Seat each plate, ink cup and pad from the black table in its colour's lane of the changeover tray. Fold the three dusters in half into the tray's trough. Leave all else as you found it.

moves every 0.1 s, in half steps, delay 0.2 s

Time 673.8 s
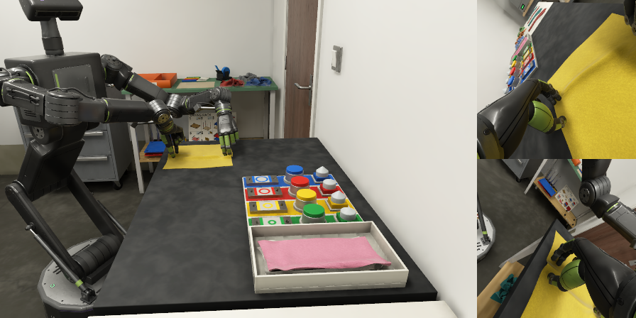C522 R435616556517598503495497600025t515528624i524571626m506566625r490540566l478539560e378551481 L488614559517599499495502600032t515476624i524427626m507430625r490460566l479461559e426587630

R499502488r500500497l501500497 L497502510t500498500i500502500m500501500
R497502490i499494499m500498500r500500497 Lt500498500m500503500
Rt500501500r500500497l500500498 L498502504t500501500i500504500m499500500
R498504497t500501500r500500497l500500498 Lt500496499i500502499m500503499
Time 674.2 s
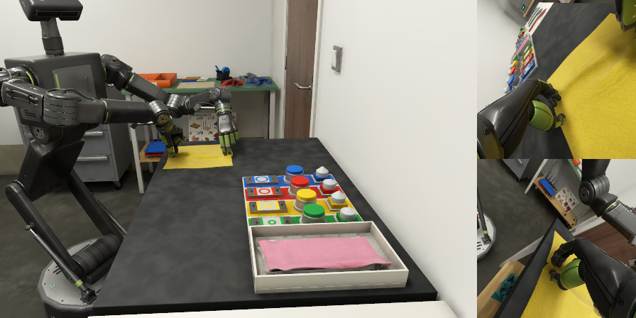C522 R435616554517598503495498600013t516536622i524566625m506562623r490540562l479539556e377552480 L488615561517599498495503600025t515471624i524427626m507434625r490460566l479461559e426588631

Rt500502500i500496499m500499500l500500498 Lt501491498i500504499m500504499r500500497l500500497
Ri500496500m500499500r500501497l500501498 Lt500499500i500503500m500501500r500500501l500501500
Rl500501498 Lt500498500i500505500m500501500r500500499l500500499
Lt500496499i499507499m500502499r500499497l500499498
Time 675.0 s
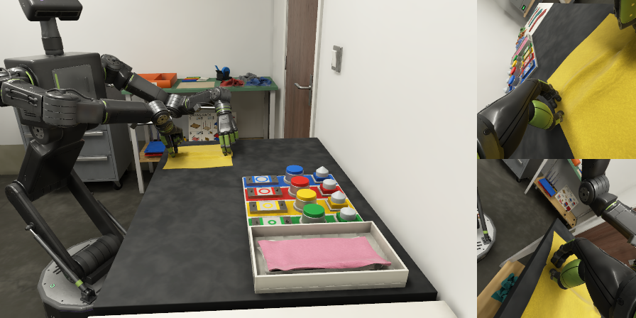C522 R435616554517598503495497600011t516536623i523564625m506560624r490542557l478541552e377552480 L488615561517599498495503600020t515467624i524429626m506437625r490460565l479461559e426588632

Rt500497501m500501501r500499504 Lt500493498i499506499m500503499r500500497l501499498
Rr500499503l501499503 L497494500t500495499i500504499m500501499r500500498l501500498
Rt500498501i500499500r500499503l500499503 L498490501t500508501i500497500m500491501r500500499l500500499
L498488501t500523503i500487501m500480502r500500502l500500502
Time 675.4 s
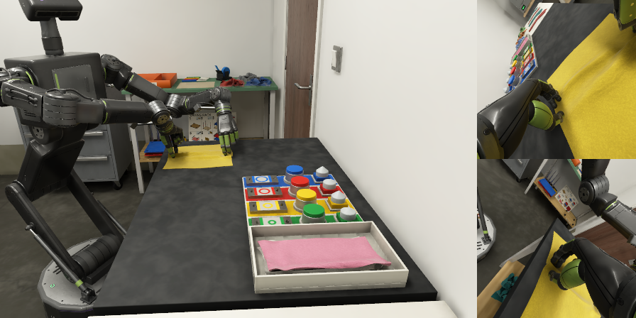C522 R435616554517598503495497600014t515533624i523564625m506561625r490541561l479540555e377552480 L488615561517599498495502600013t515463622i523431625m506439624r490460564l479461558e426587631

Rr500500502l500500502 L497490500502500503500t500526502i500485501m500479501l500500502
Ri500498500r500500502 L498492497500500507500m500485500r500500502
L498496494500500510500
L499496496501500512500
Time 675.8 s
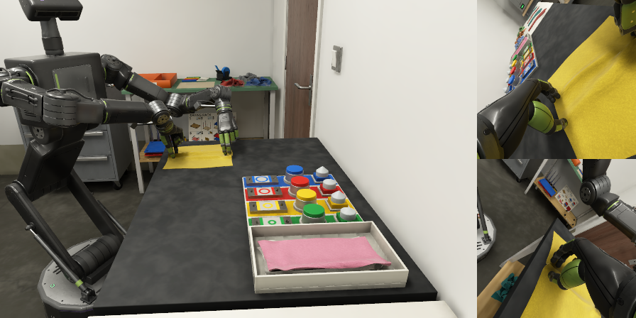C522 R435616554517599503495497600015t515532624i524564625m506561625r490541563l479539558e377552480 L488613561515599499495502600051t515485625i523419626m506420626r490460565l479461559e426587631

L499496496502500513500i500499500
Rl500500501 L498496494501500512500
L498496494500500510500
Rr500500501 L499498496501500509500
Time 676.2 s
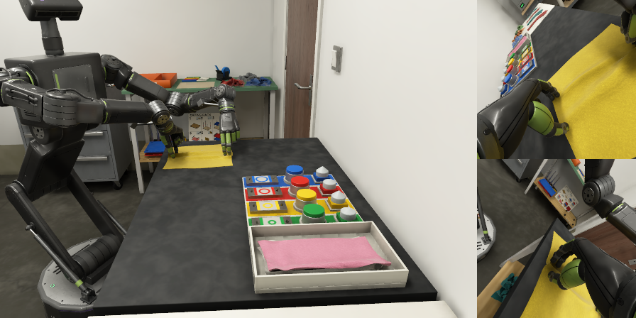C522 R435616554517598503495497600016t515532624i524564626m506561625r490541564l479539558e377552480 L487613560505600499495501600060t515490625i524416626m506416625r490460566l479461559e429584627

L499500498
L499502498501500502500
hold
hold
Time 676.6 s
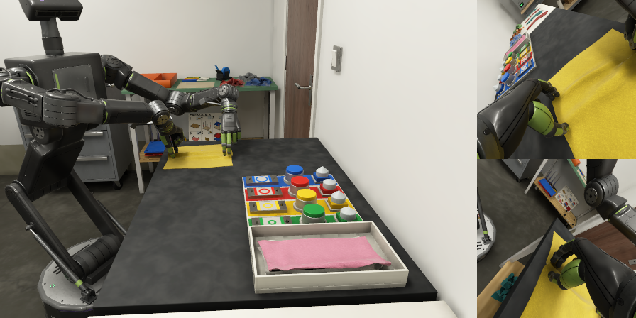C522 R435616554517598504495497600016t515532624i524564626m506561625r490541565l478539559e377552480 L488613560501600500495500600060t515491625i524416626m506416625r490460566l479461559e429583625

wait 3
L497502500
L497508500
L497512500
L497508500
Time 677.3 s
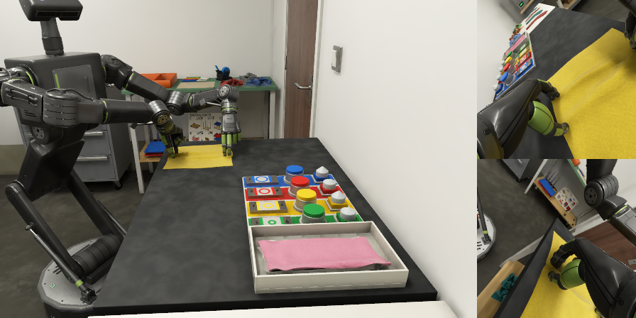C522 R435616554517598503495497600016t515532624i524564626m506561625r490541565l478539559e377552480 L488614560501600500495500600060t515491625i524416626m506416625r490460566l479461559e429583625

L497508500
L497506500
hold
hold
Lm500499501
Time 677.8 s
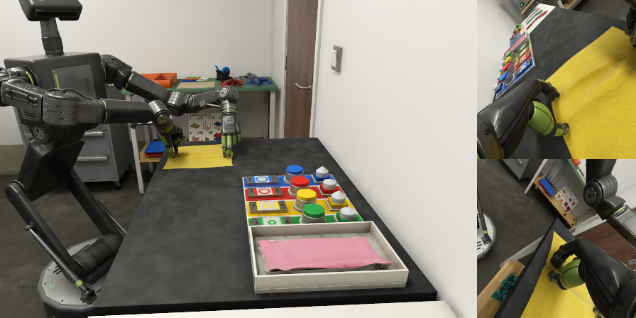C522 R435616554517598503495497600016t515532624i524564626m506561625r490541565l478539559e377552480 L488615560501600499495501600060t515491625i523416626m506416625r490460566l479461559e429583625

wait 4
L497504500
Lt499499499i501499499
hold
hold
Lm500498501
Lt500500501i499500501
L498504501500500500500
L497504502498500501500m499497501
hold
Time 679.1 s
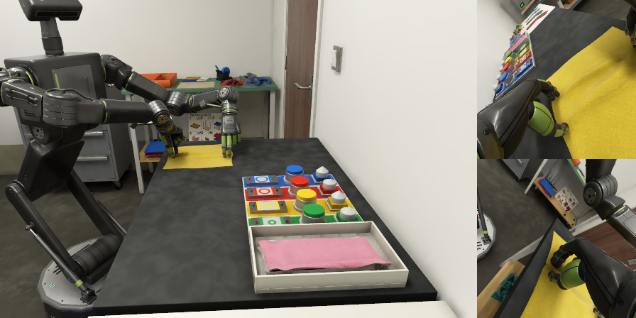C522 R435616554517598503495497600016t515532624i524564626m506561625r490541565l478539559e377552480 L488615560501600499495501600060t514490624i524415625m506417625r490460566l479461559e429584625

L497506500t501501500
Lt501502500
hold
hold
Lt502502500
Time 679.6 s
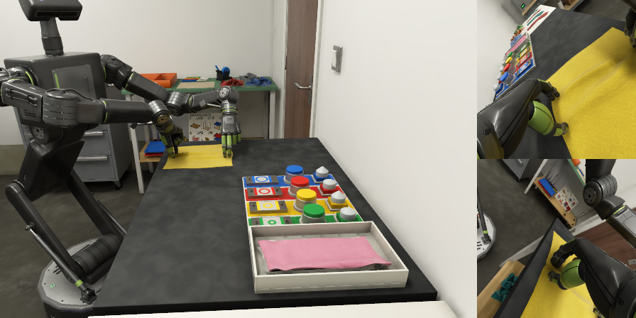C522 R435616554517598503495497600016t515532624i524564626m506561625r490541565l478539559e377552480 L488615560501600498495502600059t514490624i523415626m506416625r490460566l479461559e429584625

hold
Lm500497500
Lt502502500
Lt501489500i500511500m500511500
L497504500t500488500
Li500511500m500512500
Lt500493500i500506500m500497500
Lt500502500i500506500
Lt501494499i500503499m500504499
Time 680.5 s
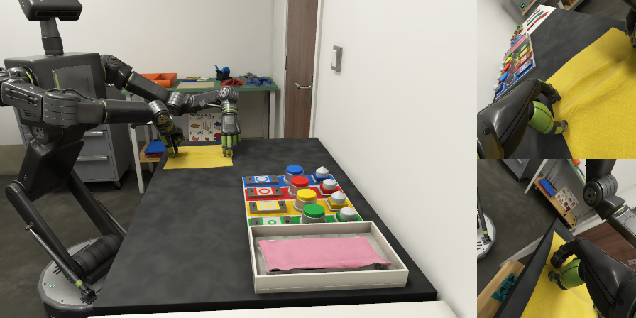C522 R435616554517598503495497600016t515532624i524564626m506561625r490541565l478539559e377552480 L488615560501600498495502600044t515485625i523427626m506424626r490460566l479461559e429583625

Lt501488498i500505498m500511498r500500497l500500498
L497504500t501482497i499506498m500514498
Lt501481497i499506499m500510498l501500497
Lt501484497i499506499m500506499r500500497l501499497
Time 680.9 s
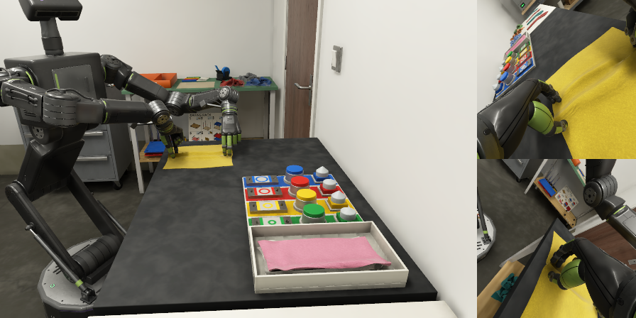C522 R435616554517598503495497600016t515532624i524564626m506561625r490541565l478539559e377552480 L488615560500600499495501600034t515480624i523434624m506431624r490460564l479461558e429583625

Lt501488497i500506499m500505499
Lt501492498i500506499m500505499r500500497l500500498
Lt500497500i500504500m500504500r500500497l500500498
Lt500502502m500501501l500500498
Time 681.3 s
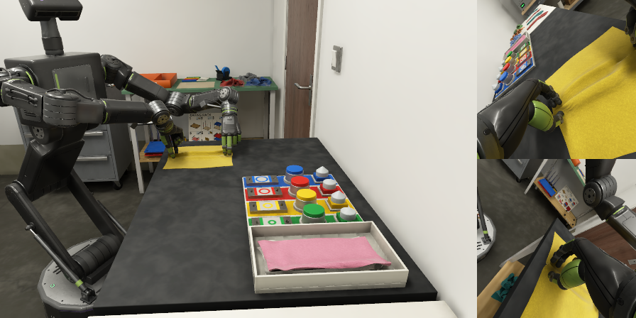C522 R435616554517598504495497600016t515532624i524564626m506561625r490541565l478539559e377552480 L488615560500600498495502600012t516465621i523439623m506437623r490460561l479460555e429584625

L497500502t499505502i500501501r500499497l500499498
Lt499505502m500500501
Li501501501m500500501r499498499
Lt500503501r499499501l500500501
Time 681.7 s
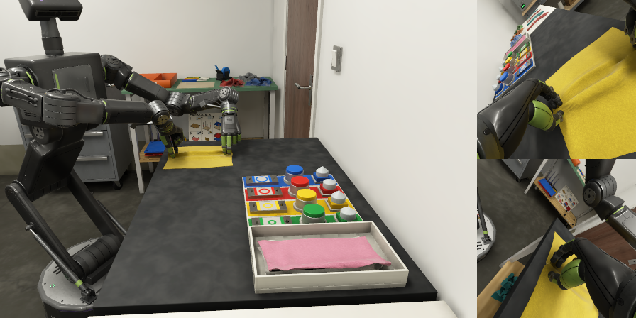C522 R435616554517598504495497600016t515532624i524564626m506561625r490541565l478539559e377552480 L488615560500600498495502600011t516465622i523440624m506439623r491459558l479460553e429584625

Lt500503501m500500501r500500503l500500502
L497504502494500499500r500500502
L497504502484502499500i500499500m500499501r500502503l501501504
L497502502483502500500i500496500m500497500r500502504l500501504
L497504502m500497500r500502504l500500503
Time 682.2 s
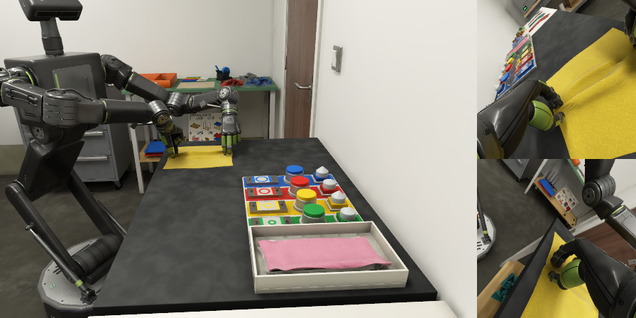C522 R435616554517598503495497600016t515532624i524564626m506561625r490541565l478539559e377552480 L488615560501600492495508600013t516468623i524441625m506439625r490459560l478460555e428585627

L498504497t500502501r500500502l500500502
L497504492t500503502r500500502l500500502
L497504490t499503502
L498504487r500500502
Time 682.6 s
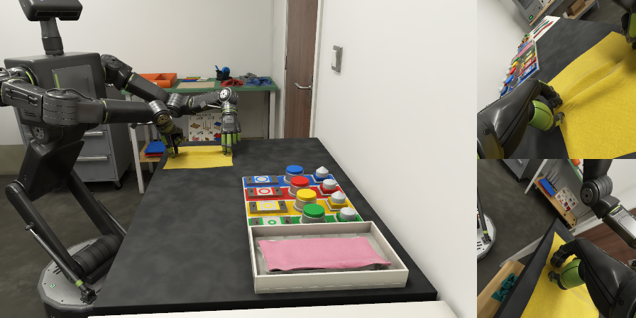C522 R435616554517598503495497600016t515532624i524564626m506561625r490541565l478539559e377552480 L488614560501599489495512599017t515469624i523437625m506437625r490460564l478460558e427586627

L498504487r500499501
L498506487r500499501
L498504487
L497504485t499494499
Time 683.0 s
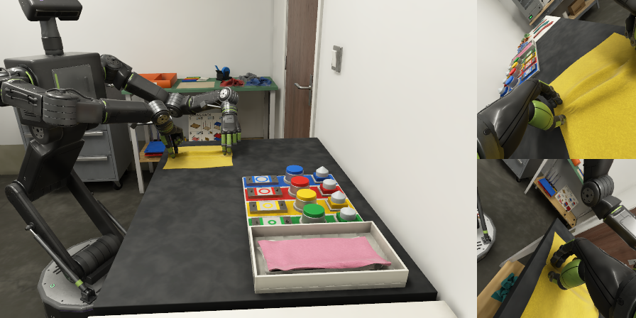C522 R435616554517598503495497600016t515532624i524564626m506561625r490541565l478539559e377552480 L488614558501599489495511599023t515475626i524437625m506436625r490460566l478460559e428585626

L498502484497500500500t500492498
L498502484t500491498
Lt500491498
L497498492t500493498
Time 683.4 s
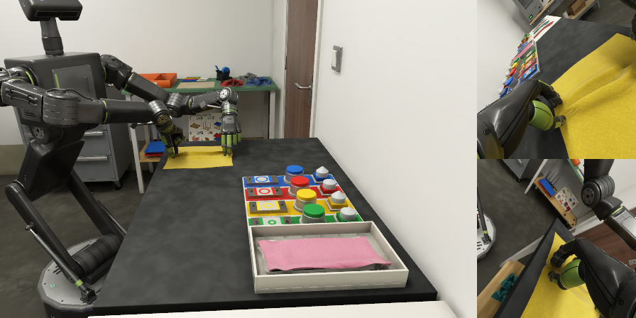C522 R435616554517598503495497600016t515532624i524564626m506561625r490541565l478539559e377552480 L488614556501599489495511599021t515473625i524437625m506436625r490460566l478460559e428585624

hold
L496498498
Lt500502501
Lt500504501
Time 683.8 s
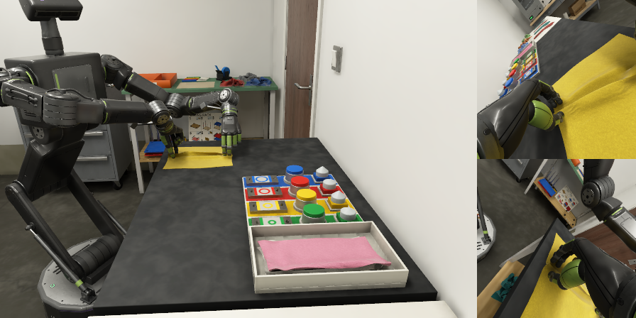C522 R435616554517598504495497600016t515532624i524564626m506561625r490541565l478539559e377552480 L488614554501599488495512599014t515466623i524437625m506436625r490460566l478460559e428585624

hold
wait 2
Lt501516500i500487500m500488500
L499502498t501522500i500483500m500484500
Lt501524499
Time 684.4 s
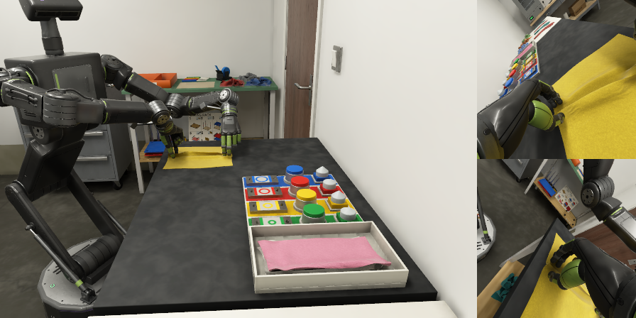C522 R435616554517598504495497600016t515532624i524564626m506561625r490541565l478539559e377552480 L488614554501599488495512599021t515471624i524435625m506435625r490460566l478460559e428585624

L497504500t500519499i500493500m500490500
Lt500515499m500495500
Lt500508500m500499500
Lt500495501i500503500m500504500r500500499l501500499
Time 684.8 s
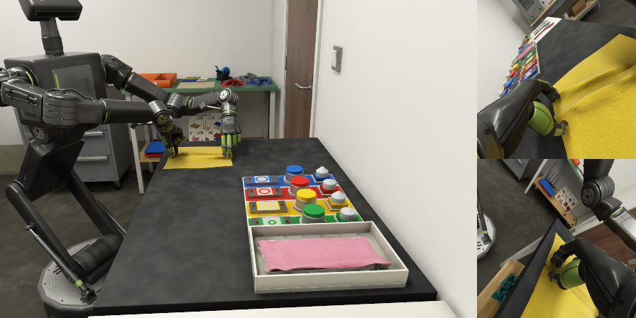C522 R435616554517598504495497600016t515532624i524564626m506561625r490541565l478539559e377552480 L488614554501599488495513599052t516487623i524421625m506420625r490460566l478460559e428585623

Lt500487500i500506499m500508499r500500497l501500497
Lt501482499i499508499m500509498
L497504500i499507500m500507499r500500497
L497502500t500491499i500504500r500500497l501500498
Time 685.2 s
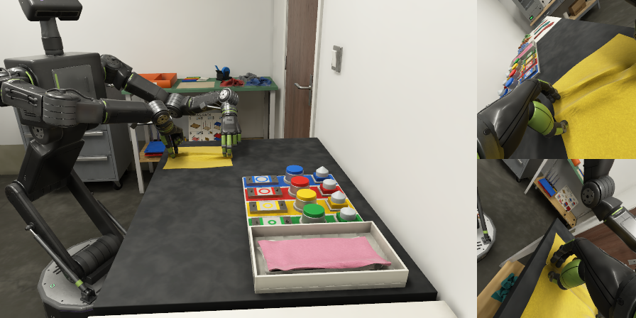C522 R435616554517598503495497600015t515532624i524563626m506561625r490541565l478539559e377552480 L488614555501599488495512599041t516481623i523426624m506426624r490460564l479460557e428585624

L498500504t500498500i500503500m500503501l501499498
L497500510t499501501r500500497l500500498
L497500510t499502501l500500498
L498500511t499504502i501500501r500499498l500500499
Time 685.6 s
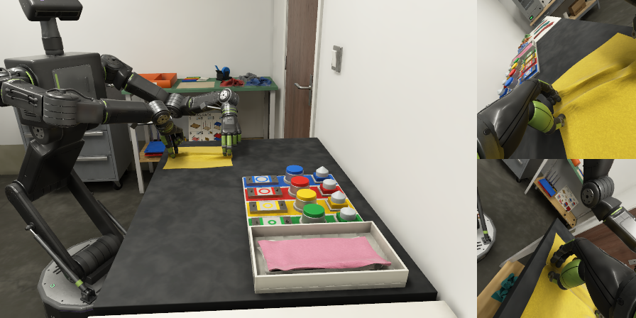C522 R435616554517598504495497600016t515532624i524564626m506561625r490541565l478539559e377552480 L488615555501599488495512599027t516472622i523430624m506430624r490460561l479460555e428585624

L498502514t499512502i501493501m500493501r500500505l500501505
L498502514t499519502i501490501m500490501l500501505
L498502514t500522501i500491500
L498504514t500522501m500495500l500500502
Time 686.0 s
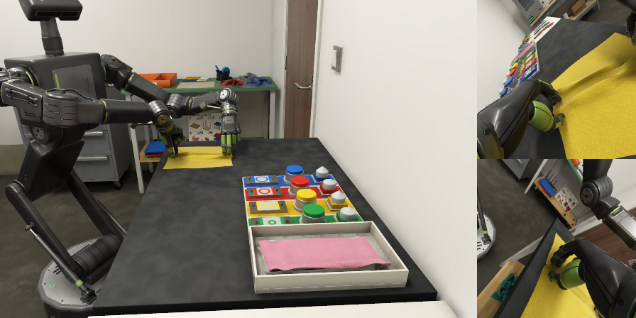C522 R435616554517598504495497600016t515532624i524564626m506561625r490541565l478539559e377552480 L488614558501599488496512599033t515473623i524425625m506426625r491460563l479461558e427586626

L498506514t500520500r500500501
L498506514t500518500
L499506516t501517500
L499506516t501516500
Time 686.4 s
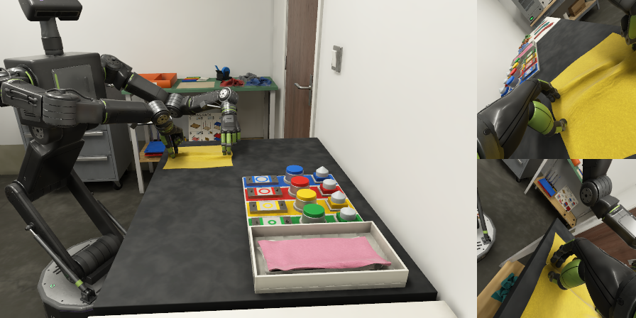C522 R435616554517598504495497600016t515532624i524564626m506561625r490541565l478539559e377552480 L487614560502599488496512599048t515483624i524421625m506421625r490460565l479461559e427586628

L499506516
L498506518t501512500
L498506518
L499506516t500510500
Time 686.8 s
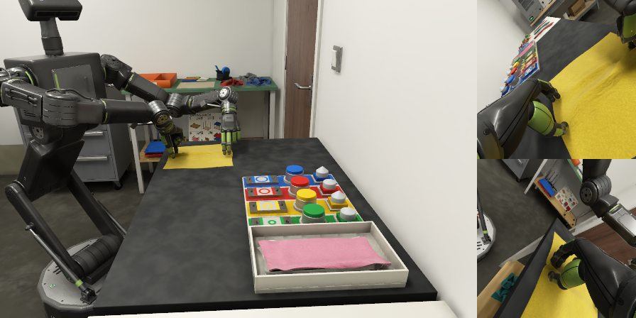C522 R435616554517598504495497600016t515532624i524564626m506561625r490541565l478539559e377552480 L487614562502599488496512599054t515489624i524421625m506421625r490460566l479461560e427586630

L498506514t500509500
L497506517t500508500
L497506517t500507500
L498504514
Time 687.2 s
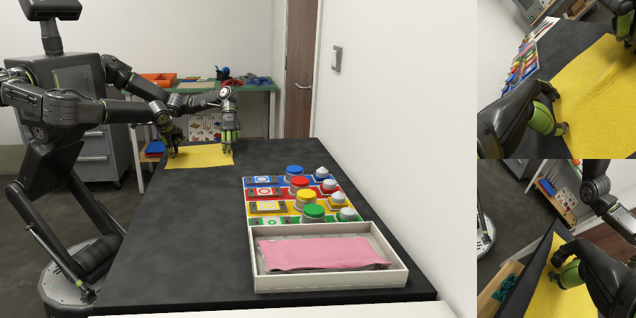C522 R435616554517598504495497600016t515532624i524564626m506561625r490541565l478539559e377552480 L487614565501599488495512599054t515489624i524421625m506421625r490460566l479461560e426587632

L499504508t500507500
hold
Lt499506500
hold
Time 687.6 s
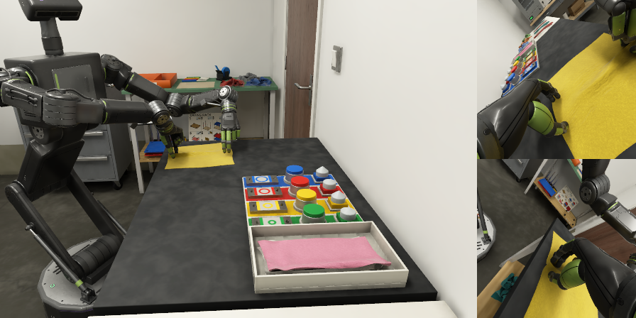C522 R435616554517598504495497600016t515532624i524564626m506561625r490541565l478539559e377552480 L487614566501599488495512599052t516488624i524421625m506421625r490460566l479461560e426587633

L498496501t499498500i500503500m500503500
L498492501t499496500
L500492500500498500500
L498496494503496500500t500499500
L497500490507496500500t501495500i500503500m500503500l500500499
L498502487510494500500t501500500i500500501m500500501l501500500
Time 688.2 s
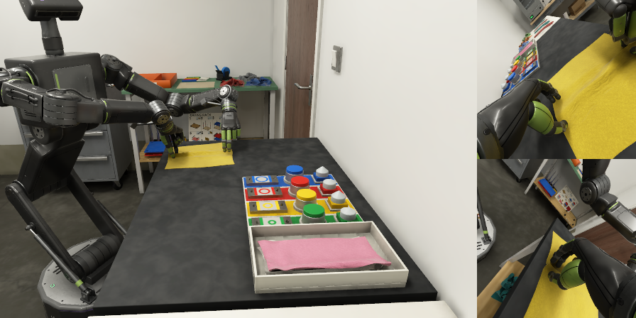C522 R435616554517599503495497600015t515532624i524563626m506561625r490541565l478539559e377552480 L487613567501599489494511599046t515485624i524423625m506424625r490460566l479461560e426586633

L499502488508494501500t500494500i500503500m500502500l500500499
L499502491507496500500t499500500i500499500m500499500l500500501
L498500494506498501500
Lt500502500
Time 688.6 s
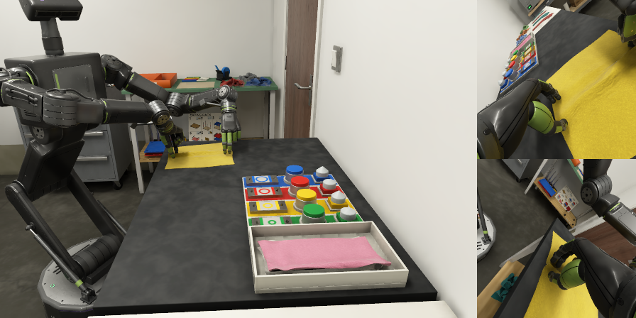C522 R435616554517598504495497600016t515532624i524564626m506561625r490541565l478539559e377552480 L487614565500600495490505599042t515482624i524425626m506425625r491460566l479461559e427586631

Lt500501500m500499500
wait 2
L497502500
L497506500
L497508500
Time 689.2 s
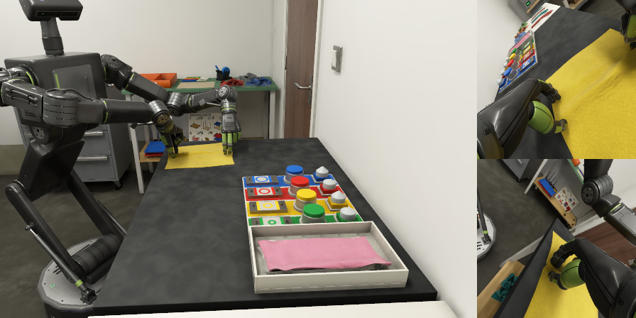C522 R435616554517598503495497600016t515532624i524564626m506561625r490541565l478539559e377552480 L487615564500600497490503599044t515483624i524424625m506424625r490460566l478461560e427585630

hold
Lt501500500
hold
L497506500
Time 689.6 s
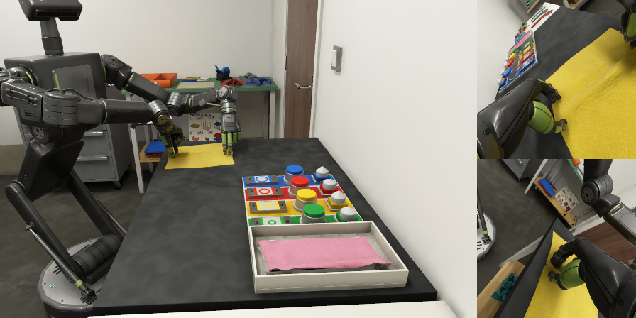C522 R435616554517598503495497600016t515532624i524564626m506561625r490541565l478539559e377552480 L487615564500600497490503599044t515483624i524424625m506424625r490460566l478461560e427585630

L497504500
hold
hold
Lt501500501
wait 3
Lt501494500i500506500m500506500
L498504497500500500500t500498500i500501500m500501500
L497504492t500493499i500503500m500503500r500500499l501500498
L497504490500500500500i500506500m500505500r500500501l501500500
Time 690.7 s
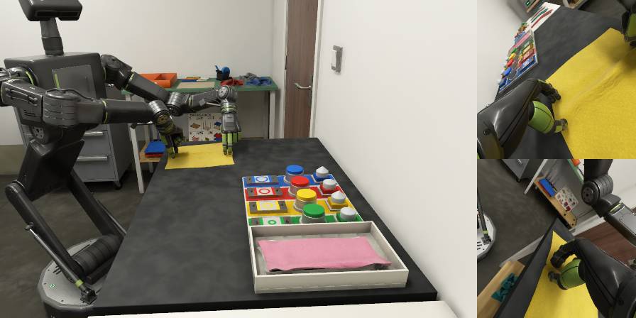C522 R435616554517598503495497600016t515532624i524564626m506561625r490541565l478539559e377552480 L487615564500600497490503599043t515482625i524425626m506424625r490460566l478461560e428585630

L497502490t500498500i500505500m500505500
L497502490i500506500m500505500
L497502490i500504500m500505500
L497502490t501493499i500502499m500501499r500500499l500500499
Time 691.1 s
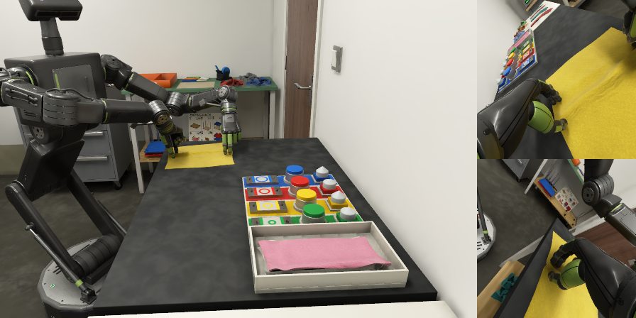C522 R435616554517598503495497600015t515532624i524564626m506561625r490541565l478539559e377552480 L488615564500600498489502599037t515482625i524431626m506430625r491460566l479461560e428585629

L497502490t501487498i499503499m500503499r500500498l500500498
Lt501483498i499504499m500503499r500500497l500500497
Lt501486498m500503499r500500497
Lt501490498i500503499m500503499r500500497l501500497
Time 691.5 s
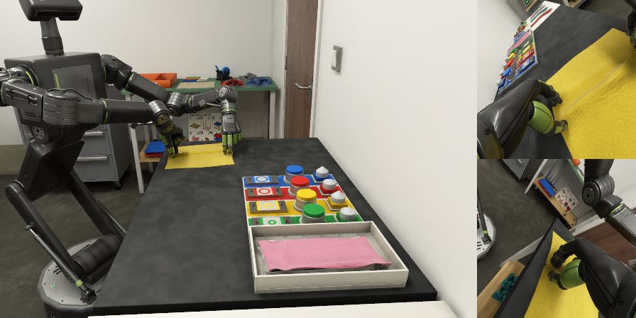C522 R435616554517598503495497600016t515532624i524564626m506561625r490541565l478539559e377552480 L488615562500600498490502599034t515483625i524435625m506434625r491460565l479461559e428585628

Lt501492498i500503499m500503499r500500497
Lr500500497l501499498
Li500502500m500502500r499500497l500500498
L499498498t500497500m500502500r499500497l500500498
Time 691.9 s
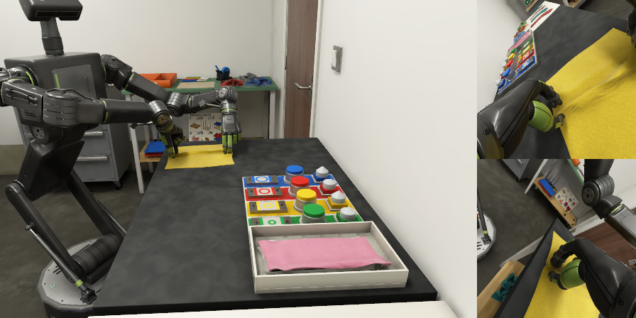C522 R435616554517598504495497600016t515532624i524564626m506561625r490541565l478539559e377552480 L488615562500600498490502599016t516469622i523440624m506438623r491460561l480461556e428585627

Li500501500l500500498
Lt500498500i500502500m500502500r500499498l500499498
Lt500498500i500502500
Rt500501500m500499500 Lt499502502i501499502m500501502r500499508l500501507
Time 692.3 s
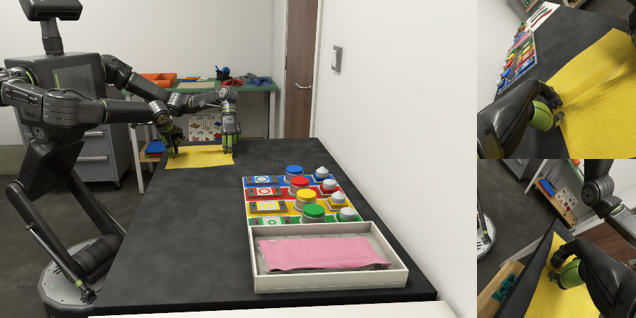C522 R435616554517598504495497600016t515532624i524564626m506561625r490541565l478539559e377552480 L488615561500600497490503599010t516466622i523442624m506441623r490460558l479460552e428585627

R498504494t500506499i499495499m500497499r500500499l501500499 L499498498503500500500t499501502i501500502m500501502
R497502492t501510497i499494498m500495498r500500497l501500497 L498498497506500501500t499500502i501501501m500502501r500500507
R499502491i499493498 Lt499498501i500504500m500504500
R499502491i500494498m500497499r500500497 L498502497t499496500i500505500m500505500
R498502494r500500497l500500498 Lt499494500i500505500
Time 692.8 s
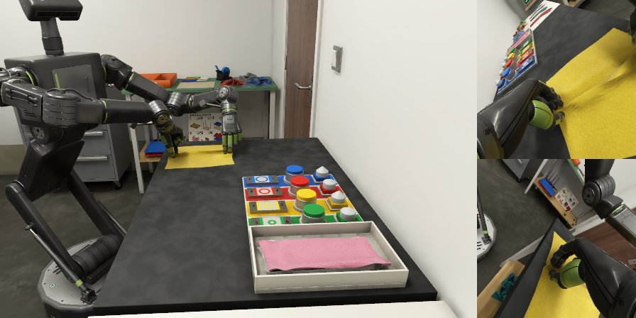C522 R435616554517599503495498600006t516538623i523561625m506558624r490541563l479539557e377552479 L488615561500600500490500599009t516466624i524443625m506442625r490460566l479461560e429584626

R498502494l500500498 L498502497i500505500m500505500
Rt500501500r500500497l500501498 Lt499494500i500506499m500505500
Rr500501497l500501498 Lt499499499i500506499m500505500
Rt500502500l500501498 L496502498t499497499i499504499
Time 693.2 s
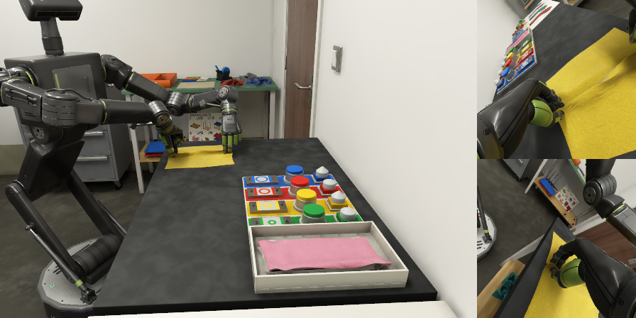C522 R435616553517598503495498600002t516541622i524560624m506556624r490540560l479540555e377552479 L488615561500600500490500599002t516464625i524447626m506447625r490460566l479461560e429584626

Ri499496500m500499500r500501498l500501498 Lt500490497i498504499m500503498l500500499
Rl500501498 L497500500t500485496i498504498m500504497r500500497l501500498
Rm500498499r499501498 L497500500t501484496i498505498m499504497l501500497
Rt500503499i500495498m500497499 Lr500500497
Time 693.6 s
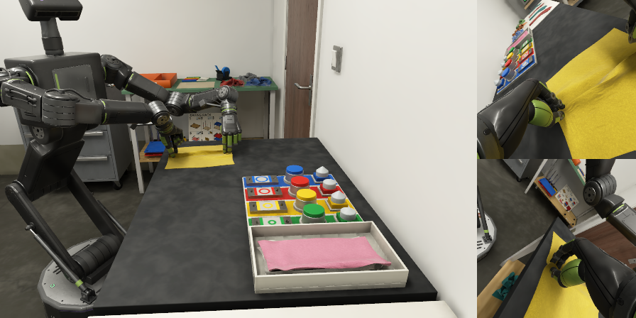C522 R435616553517598503495498600001t516541622i523560625m506556624r490541557l478541552e377552479 L488615561500600500490500599000t515464625i524451625m506450626r490460566l479461559e429584626

Rr499501499 L498502497r500500497l501500497
R499502496 Lr500500497
Ri499496499r500501500 Ll501500498
L498500497r500500497l500500498
